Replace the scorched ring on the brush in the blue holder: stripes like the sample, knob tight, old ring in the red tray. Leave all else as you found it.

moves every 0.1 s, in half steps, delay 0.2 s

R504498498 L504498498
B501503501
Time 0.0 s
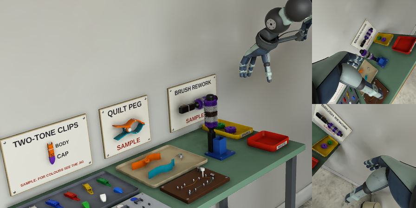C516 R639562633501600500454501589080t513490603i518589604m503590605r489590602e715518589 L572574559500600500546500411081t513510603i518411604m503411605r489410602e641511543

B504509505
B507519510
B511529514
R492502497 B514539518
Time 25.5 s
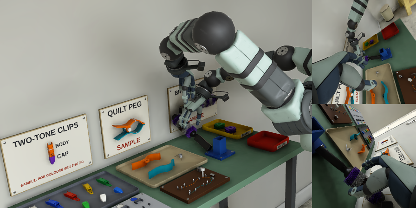C516 R523637630480598502425486435061t513502605i520576606m505576605r491534556e612573614 L517588563500600501468501405044t512489605i520432605m505433605r492466556e529527472

Rt500502500i500497500m500496500
Rt500504500r500500499
Rt501512499i500496500m500495499r500500498
Rt501519497i499492499m500491498
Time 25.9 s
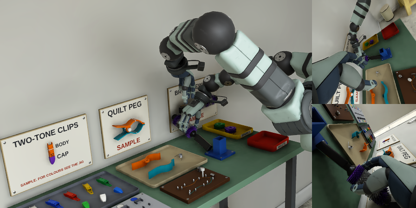C516 R522640630479598503426486435046t513509605i520569606m505569606r491534555e610578612 L517588562500600501468501405044t512489605i520432605m505433605r492466556e529526472

Rr500500498
R504498498500498500500t501520496i499488498m500488497r500500498
R502484494503492509500m499487497r500500498
R501466488508486517500r500500498
R504448483509480526500r500500498
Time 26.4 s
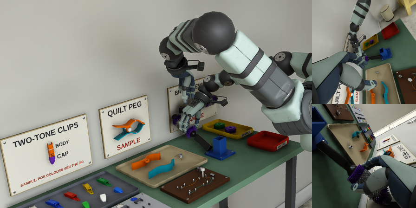C516 R522640630479598502426486434043t513512605i519568605m506569605r491534552e609578612 L517588563500600501468501405044t512489605i520432605m505433605r492466556e529527472

R506442480512476529500
R510442478513476531500i500490499m500489498r500501498
R510442478513476531500
R512444479512474529500
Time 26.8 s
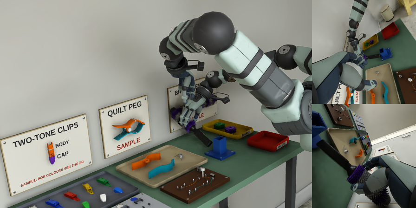C516 R521632627464593505438479424043t513511605i519567605m505568605r491534550e615572616 L517588563500600501468501405044t512489605i520432605m505433605r492466556e529527472

R513446477512474529500t500520496r500501498e532490517
R517448478511476529500e534490518
R521452476510476531500
R526456476510474531500
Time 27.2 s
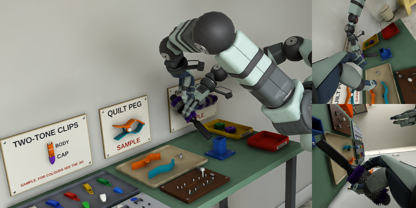C516 R522620623444583504458476413043t513512604i520567605m505568606r491535548e623566620 L517588563500600501468501405044t512489605i520432605m505433605r492466556e529527472

R530460474511474529500 L503500499
R531462475511476529500
R532464474511476529500
R537472474511474529500
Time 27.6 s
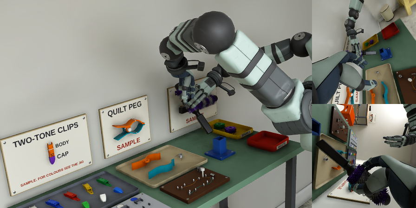C516 R527611618427568499480476405043t513512604i520567605m505568606r491536547e630563623 L517588563500600500468501405044t512489605i520432605m505433605r492466556e529526472

R541478472511474529500
R548490472511476529500
R553498468511476529500
R556504468511476529500
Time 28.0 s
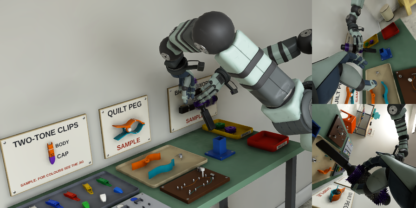C516 R533604612415551489502482402043t513512604i520567605m505568606r491536547e637561625 L517588563500600501468501405044t512489605i520432605m505433605r492466556e529526472

R556504468511476529500
R551504471511478527500
R541502475509480523500
R523502484505488513500
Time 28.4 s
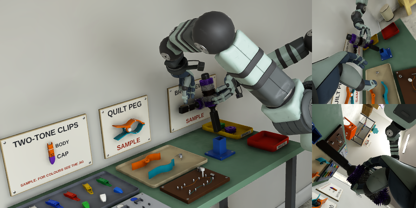C516 R544604605408533478521493403043t513512604i520567605m505568606r491536547e644561627 L517588563500600501468501405044t512489605i520432605m505433605r492466556e529526472

R510500492
hold
hold
R503502499
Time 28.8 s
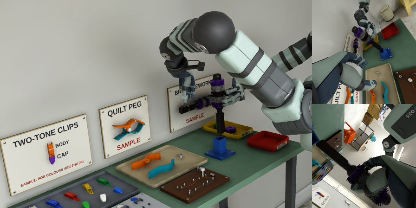C516 R549604602408525471530500405043t513512604i520567605m505568606r491536547e646561627 L518588563500600500468501405044t512489605i520432605m505433605r492466556e529526473

R501516503499502504500
R498528503500504507500
R499524502e498526506
R500512500501502503500e503516502
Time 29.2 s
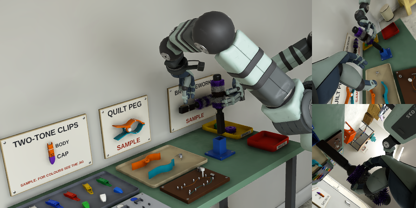C516 R549607602407523471529500404043t513512604i520567605m505568606r491536547e646564628 L518588563500600501468501405044t512489605i520432605m505433605r492466556e529526473

Re498508503
hold
hold
hold
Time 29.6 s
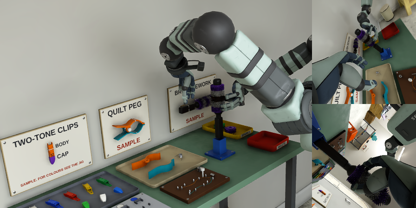C516 R549609603406521473528501404043t513512604i520567605m505568606r491536547e646565628 L517588563500600500468501405044t512489605i520432605m505433605r492466556e529526473

R504508498
R504516498
R504524498
R501528498
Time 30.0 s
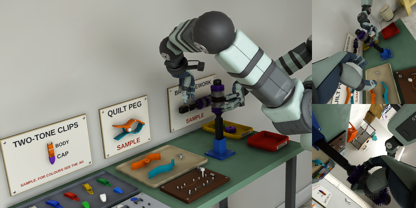C516 R549610603406521473528501404043t513512604i520567605m505568606r491536547e646565628 L517588563500600500468501405044t512489605i520432605m505433605r492466556e529526473

R501532498e479516498
R501532498
R503530499
R504526498
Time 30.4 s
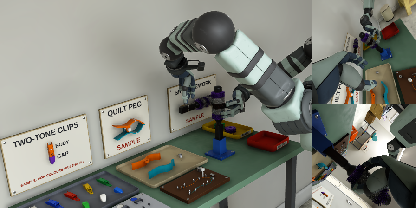C516 R549617603406521473528501404043t513512604i520567605m505568606r491536547e644568628 L517588563500600500468501405044t512489605i520432605m505433605r492466556e529526473

R504514498
hold
hold
hold
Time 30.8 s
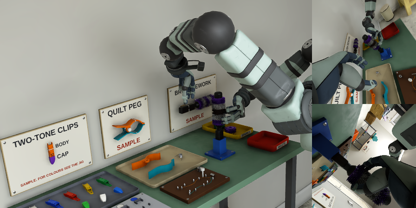C516 R549621603406521473528501404043t513512604i520567605m505568606r491536547e642571628 L517588563500600500468501405044t512489605i520432605m505433605r492466556e529526473

R501502498
R501506498
R501510498
R503508499
R503508499e487506498
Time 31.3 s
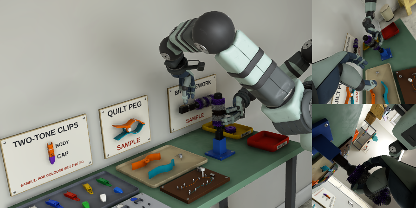C516 R549622603406521473528501404043t513512604i520567605m505568606r491536547e642572628 L517588563500600501468501405044t512489605i520432605m505433605r492466556e529526473

R503508499e484506499
R501506498t499520497i498490499m500488497e487506498
R501508498e491508499
R503498499e501504503
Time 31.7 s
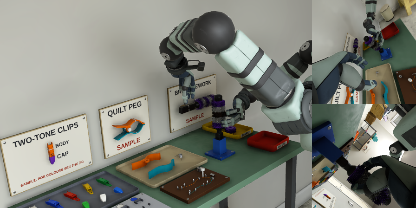C516 R549624603406521472528501404043t513512604i520567605m505568606r491536547e640572628 L517588563500600501468501405044t512489605i520432605m505433605r492466556e529526473

Re503502502
hold
R501498498
hold
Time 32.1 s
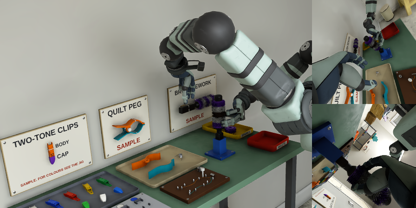C516 R549624603406521472528500404043t512511605i519567605m505568605r491536547e640572628 L517588563500600500468501405044t512489605i520432605m505433605r492466556e529527473

hold
Rt501515498i500493499m500492498
Rt500504500i500498500m500498500
Rt500499500i500501500m500501500
hold
Rt500499500i500501500m500501500
Ri500501500m500501500
Rt500497500i500503500m500503500
Rt500494500i500506500m500506500r500499503
Rt500495500m500505500r500499504
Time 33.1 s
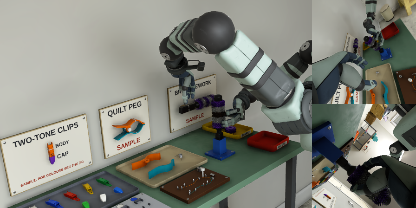C516 R549624603406521473528501404048t512509605i519569606m505570606r491536547e640572628 L517588563500600501468501405044t512489605i520432605m505433605r492466556e529526473

Ri501503500m500502500r500499504
Rt500499500r500499505
Rr500499504
R506498499r500499504
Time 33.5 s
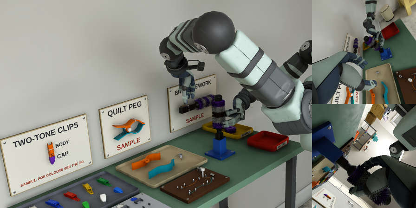C516 R549624603406521473528501404057t512504605i520574606m505575606r491535551e640572628 L517588563500600501468501405044t512489605i520432605m505433605r492466556e529526473

R513496502
R524494504
R535490509
R545488511498502499500
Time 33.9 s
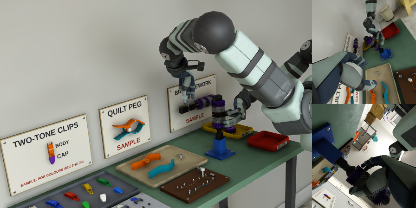C516 R550624603406521473528501404058t512504605i520574606m505574606r491534555e640572628 L517588563500600501468501405044t512489605i520432605m505433605r492466556e529526473

R552480516496508492500
R552474516491516484500 L506498502
R542472514487522479500 L516500516500504500500
R531474511484524477500 L526500532500506500500
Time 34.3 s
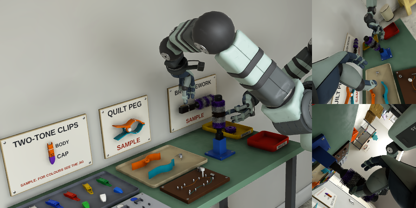C516 R560621606406524476524498403058t512504605i520574606m505574606r491534556e648567629 L518588563500600500468501405044t512489605i520432605m505433605r492466556e529527473

R521476512485526476500 L537500549500508500500
R520476513485526476500 L543500558500510500500
R521474512485526476500 L546498560500512500500
R520472509485526476500 L547498558500512500500
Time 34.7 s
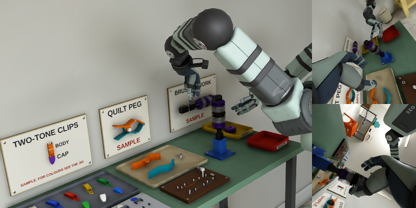C516 R565616609408538490505485401058t512504605i520574606m505574606r491534556e659559627 L523589571500600500463500407044t512489605i520432605m505433605r492466556e529525478

R520472509485526476500 L547498558502510501500
R520474509485526476500 L546500557502510501500
R518474510485526476500 L546500560501510498500
R517474511485526476500 L546500560501512498500
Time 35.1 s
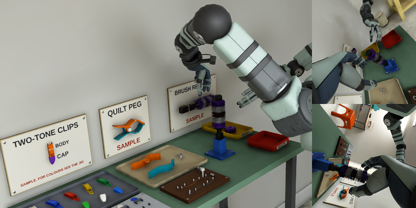C516 R570611613416553502483475405058t512504605i520574606m505574606r491534556e667551624 L533588584500600500456500410044t512489605i520432605m505433605r492466556e530524491

R517474511485526476500 L545500559500512500500
R519474511485526476500 L542498555500510500500
R519474511485526476500 L540498548502508501500
R518474510485526476500 L530498537503506499500
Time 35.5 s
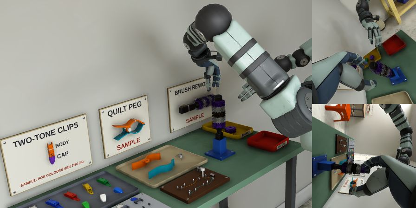C516 R574607616428568510460471413058t512504605i520574606m505574606r491534556e674545620 L542589597500600500449500414044t512489605i520432605m505433605r492466556e533525504

R516474508487526477500e517476478 L517498518
R516474508485524476500e515478478 L505500503500502500500
R517474511485526476500
R515474513485526476500
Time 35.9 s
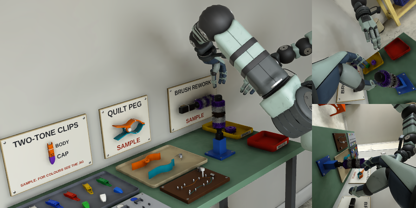C516 R578602618443581514440471426058t512504605i520574606m505574606r491534556e679539614 L547588604501600500446501416044t512489605i520432605m505433605r492466556e536526513

R517474511485526476500
R517474511485526476500
R517474511485526476500
R515476513485526476500
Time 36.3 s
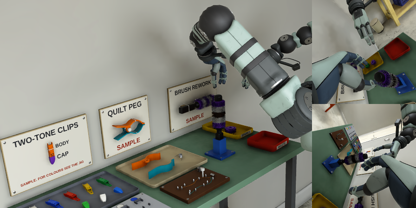C516 R582597621461591514422476442058t512504605i520574606m505574606r491534556e681534609 L547589604500600500445500416044t512489605i520432605m505433605r492466556e536526513

R515476513487526477500 L499498497
R517476511485526476500
R517474511485526476500
R515476513485524476500
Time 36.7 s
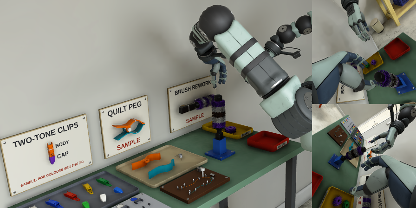C516 R586593624480598509410485460058t512504605i520574606m505574606r491534556e680528605 L547588604500600500445500416044t512489605i520432605m505433605r492466556e536526513

R514480512488522478500
R512484508492518483500
R508490503496510492500
hold
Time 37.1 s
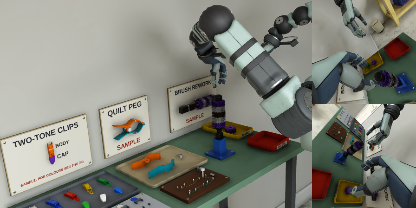C516 R590589627498600502403498477058t512504605i520574606m505574606r491534556e677524601 L547588604500600500445500416044t512489605i520432605m505433605r492466556e536526513

R501498498500500500500
hold
hold
hold
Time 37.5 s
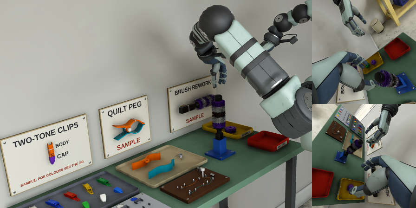C516 R591588628500600500402500480058t512504605i520574606m505574606r491534556e676523600 L547588604500600500445500416044t512489605i520432605m505433605r492466556e536526513

R498500496 L498498496
L497498493
hold
hold
hold
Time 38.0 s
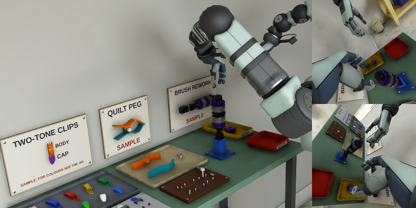C516 R590588628500600500402500480058t512504605i520574606m505574606r491534556e676523600 L547588603500600500445500416044t512489605i520432605m505433605r492466556e536526513

L501524496
L501548496t500497500i500502500m500502500
R499498497 L501558496t500494500i500505500m500506500
L499550497t500491500i500509500m500509500
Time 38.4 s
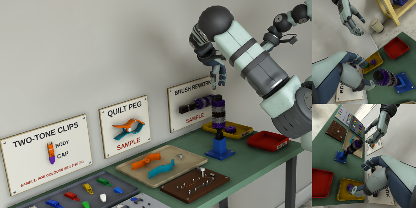C516 R590588627500600500402500480058t512504605i520574606m505574606r491534556e676523600 L547592603500600500445500416044t512489605i520432605m505433605r492466556e536527513

L499528497t500489500i500511500m500511500
L501510496t500489500i500511500m500511500
Lt500496500i500504500m500506500
Lt500499499i499500500m500502499
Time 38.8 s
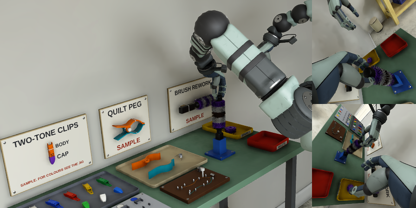C516 R590588628500600500402500480058t512504605i520574606m505574606r491534556e676523600 L547600603500600500445500416025t512480605i520442605m505442606r492466556e534529515

Lt501487496i499504499m500506497r500500499
Lt503476492i499510497m500511495r500500497
L499498497500498500500t504470488i499514495m499515493
L498498499500492500500
